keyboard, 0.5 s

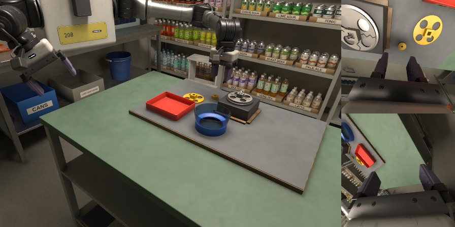R -318 265 611, 43 90 10, -82 44 -37, 94. L 207 339 865, 0 100 0, -79 0 62, 46. Base. Camera 468, 1 51 86, 100 -2 0

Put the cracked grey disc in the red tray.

L> d53 r10 s74 e2
